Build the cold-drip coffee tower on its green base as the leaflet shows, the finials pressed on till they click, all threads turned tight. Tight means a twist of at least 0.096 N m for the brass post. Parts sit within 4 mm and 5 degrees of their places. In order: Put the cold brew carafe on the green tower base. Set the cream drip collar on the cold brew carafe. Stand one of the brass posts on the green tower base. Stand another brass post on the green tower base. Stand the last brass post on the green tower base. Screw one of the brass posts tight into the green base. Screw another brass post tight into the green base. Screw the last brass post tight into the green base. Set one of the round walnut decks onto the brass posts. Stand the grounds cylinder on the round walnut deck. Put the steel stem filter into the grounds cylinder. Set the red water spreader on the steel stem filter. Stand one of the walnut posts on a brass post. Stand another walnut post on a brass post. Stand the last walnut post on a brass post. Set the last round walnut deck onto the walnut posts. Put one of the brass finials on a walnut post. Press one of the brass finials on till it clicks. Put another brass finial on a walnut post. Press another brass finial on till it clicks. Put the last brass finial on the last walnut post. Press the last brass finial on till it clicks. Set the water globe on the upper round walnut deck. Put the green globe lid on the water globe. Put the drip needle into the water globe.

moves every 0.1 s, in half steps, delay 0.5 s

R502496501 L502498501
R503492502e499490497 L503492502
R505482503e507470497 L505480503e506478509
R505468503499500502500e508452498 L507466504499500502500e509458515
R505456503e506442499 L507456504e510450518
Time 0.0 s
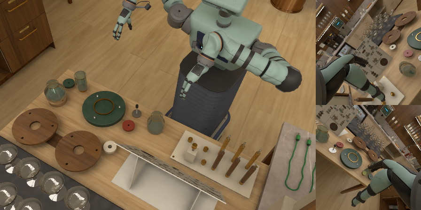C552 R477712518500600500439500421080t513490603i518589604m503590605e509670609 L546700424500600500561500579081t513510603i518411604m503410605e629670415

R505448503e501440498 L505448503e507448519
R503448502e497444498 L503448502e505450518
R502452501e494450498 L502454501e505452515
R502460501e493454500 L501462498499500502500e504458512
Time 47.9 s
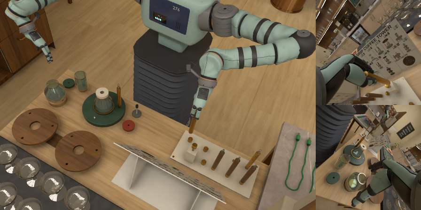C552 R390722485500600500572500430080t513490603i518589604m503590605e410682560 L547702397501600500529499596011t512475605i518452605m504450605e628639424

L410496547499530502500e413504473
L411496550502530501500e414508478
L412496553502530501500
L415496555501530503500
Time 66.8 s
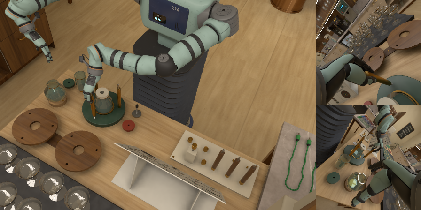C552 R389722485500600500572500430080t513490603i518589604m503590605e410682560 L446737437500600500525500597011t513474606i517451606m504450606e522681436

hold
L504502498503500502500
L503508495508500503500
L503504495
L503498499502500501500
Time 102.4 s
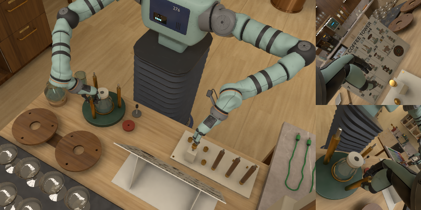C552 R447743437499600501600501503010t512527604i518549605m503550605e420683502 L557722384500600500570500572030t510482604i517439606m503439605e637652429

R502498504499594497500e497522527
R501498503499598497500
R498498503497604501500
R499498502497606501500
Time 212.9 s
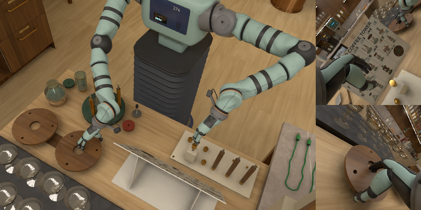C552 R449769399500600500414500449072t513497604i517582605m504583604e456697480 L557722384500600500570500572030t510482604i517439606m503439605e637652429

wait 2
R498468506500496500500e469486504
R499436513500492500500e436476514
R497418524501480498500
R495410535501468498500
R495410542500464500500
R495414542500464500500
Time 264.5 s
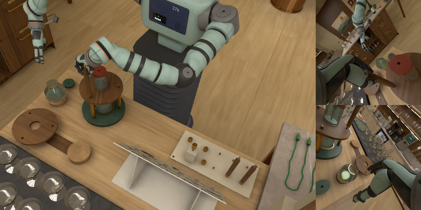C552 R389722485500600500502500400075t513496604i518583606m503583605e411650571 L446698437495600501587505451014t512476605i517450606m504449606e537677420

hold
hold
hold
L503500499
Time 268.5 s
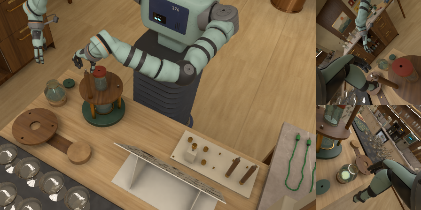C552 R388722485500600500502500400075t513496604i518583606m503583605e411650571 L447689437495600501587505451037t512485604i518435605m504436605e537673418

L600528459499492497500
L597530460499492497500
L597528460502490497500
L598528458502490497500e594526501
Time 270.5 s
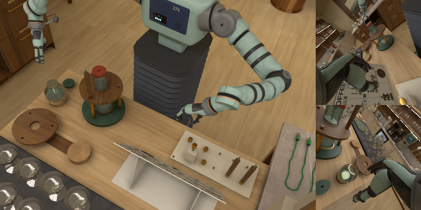C552 R389722485500600500502500400075t513496604i518583606m503583605e411650570 L547710392497600500599503484038t513486604i518435605m504435605e628683424

L599530461500490496500
L596532462499490497500
L589534464499492497500
L567538474499494497500
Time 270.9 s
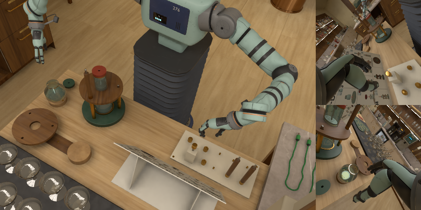C552 R389722485500600500502500400075t513496604i518583606m503583605e411650570 L568717382498600500600502492038t513486604i518435605m504435605e637683432

L540538485
L519524493499498497500
L506506499
hold
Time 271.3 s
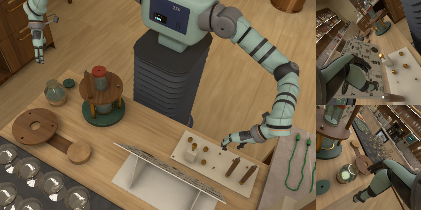C552 R389722485500600500502500400075t513496604i518583606m503583605e411650570 L589724373499600500600501499038t513486604i518435605m504435605e640684436

hold
hold
hold
hold
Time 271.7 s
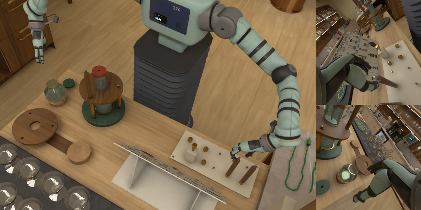C552 R389722485500600500502500400075t513496604i518583606m503583605e411650570 L597730369500600500600500501038t513486604i518435605m504435605e639686436

L499498502
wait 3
L501516503
L501534503
L501540503
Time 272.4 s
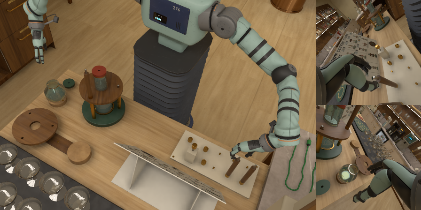C552 R389722485500600500502500400075t513496604i518583606m503583605e411650570 L596730369500600500600500501038t513486604i518435605m504435605e639686436

L502542501
L502538501
L501530503
L501516503500500500500
L501504503
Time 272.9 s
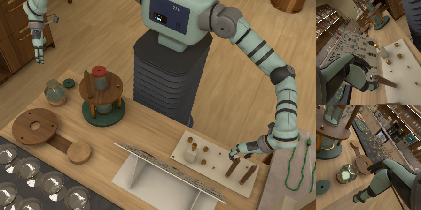C552 R389722485500600500502500400075t513496604i518583606m503583605e411650570 L596735370500600500600500501038t513486604i518435605m504435605e639689437

hold
hold
Lt501496500i500506500m500506500
Lt501491501i501505501m499505502
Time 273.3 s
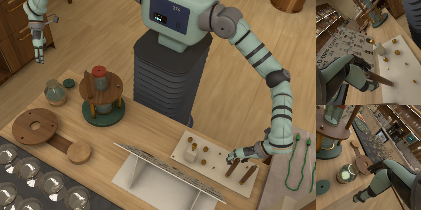C552 R389722485500600500502500400075t513496604i518583606m503583605e411650570 L597743370500600500600500501038t513486604i518435605m504435605e636694437

Lt501491501i501505501m499505502
Lt501490500i500505500m500506500
Li499507500m500508499
Li499507499m500508499
Li500506499m500505499
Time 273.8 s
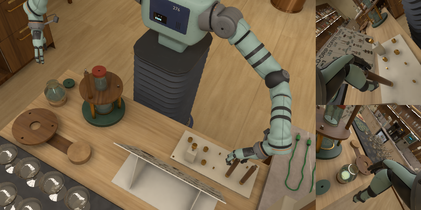C552 R389722485500600500502500400075t513496604i518583606m503583605e411650570 L597744370500600500600500501036t513485604i518436605m504436605e636694437

Lt500498500i500505499m501504499
Lt500496499i500507498m501505498
Lt500493499i500508498m501506498
Lt500491498i499508498m500506497
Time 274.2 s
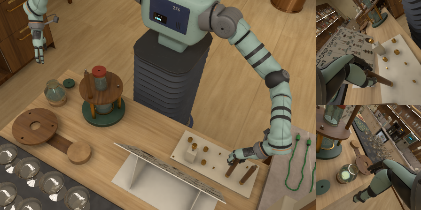C552 R389722485500600500502500400075t513496604i518583606m503583605e411650570 L597744370500600500600500501018t514474605i518443606m503444606e636694437

Lt500488497i499507498m500506497
L499492502t500485496m500505497
L499464502
L496436502
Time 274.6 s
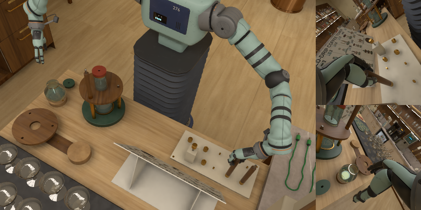C552 R389722485500600500502500400075t513496604i518583606m503583605e411650570 L597744370500600500600500501015t514475605i518448606m504448606e636694437

L481428504
L459430505
L435434508
L419438512
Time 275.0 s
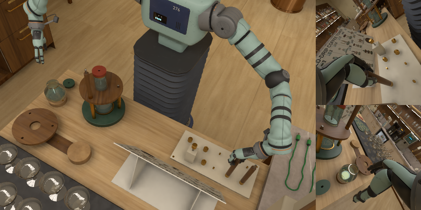C552 R389722485500600500502500400075t513496604i518583606m503583605e411650570 L596744370500600500600500501013t514475605i518450605m504450605e636694437

L412440515
L411440517
L413438521
L413440525
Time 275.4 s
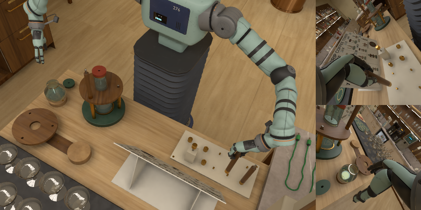C552 R389722485500600500502500400075t513496604i518583606m503583605e411650570 L592730370500600500600500502013t514475605i518449605m504449605e639687436

L411448528
L407456531e462500466
L405466537e456506465
L404476543e452510467
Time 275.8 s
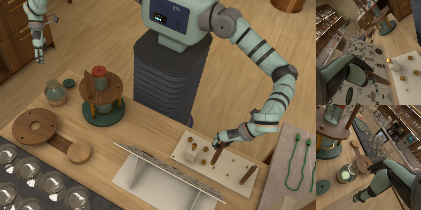C552 R389722485500600500502500400075t513496604i518583606m503583605e411650570 L573717373501600500600499501013t514475605i518449605m504449605e636681430

L405482548
L406482554
L408484558
L412484560
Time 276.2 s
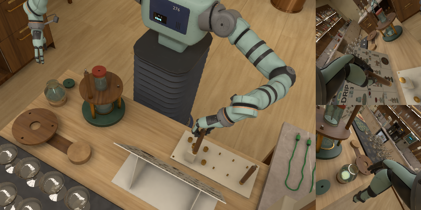C552 R389722485500600500502500400075t513496604i518583606m503583605e411650570 L552706379501600500600499502013t514475605i518449605m504449605e629678423

L414482564
L416482568e429506474
L420484573e424506478
L425484576e422500481
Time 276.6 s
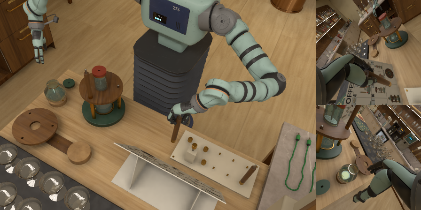C552 R389722485500600500502500400075t513496604i518583606m503583605e411650570 L531702389501600500600499502013t514475605i518449605m504449605e618679415

L429482578e420494484
L431482582e418492488
L435484584e414488493
L438484586e412486496
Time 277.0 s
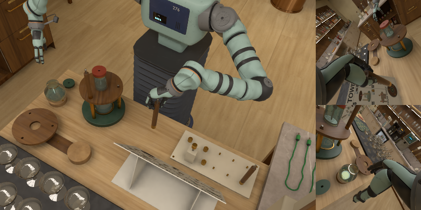C552 R389722485500600500502500400075t513496604i518583606m503583605e411650570 L512699403501600500600499502013t514475605i518449605m504449605e603679409

L442484587e411484502
L444486588e411484510
L450486586e415482514
L458492580e422486519
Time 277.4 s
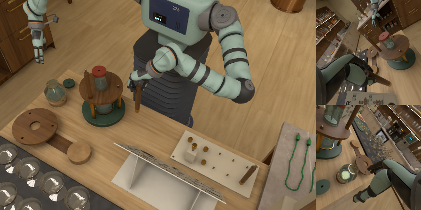C552 R389722485500600500502500400075t513496604i518583606m503583605e411650570 L495696421501600500600499502013t514475605i518449605m504449605e585678405

L472508558
L485520535
L495514516
L502504504
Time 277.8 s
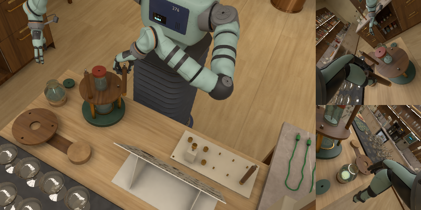C552 R388722485500600500502500400075t513496604i518583606m503583605e411650571 L481693440501600500600499502013t514475605i518449605m504449605e565674406

hold
hold
hold
hold
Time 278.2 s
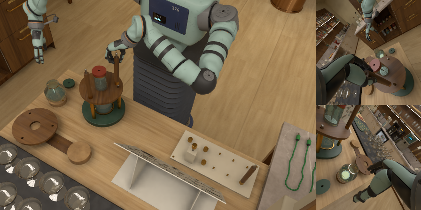C552 R388722485500600500502500400075t513496604i518583606m503583605e411650571 L474695453500600500600500502013t514475605i518449605m504449605e553673409

L505504503
L507510504502500501500
L506506502
hold
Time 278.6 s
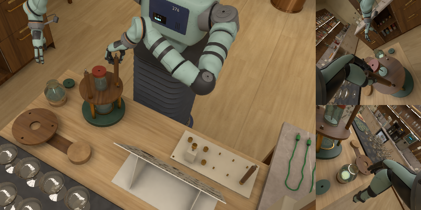C552 R389722485500600500502500400075t513496604i518583606m503583605e411650571 L474696454500600500600500502013t514475605i518449605m504449605e553674410

hold
hold
hold
hold
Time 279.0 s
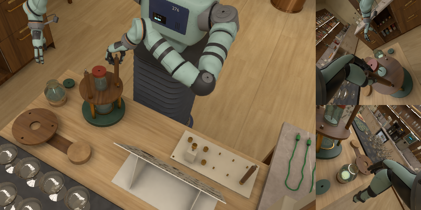C552 R388722485500600500502500400075t513496604i518583606m503583605e411650571 L474698454500600501600500501013t514475605i518449605m504449605e553675410

L504496500
hold
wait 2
L504498500504500498500
L504498500506500494500
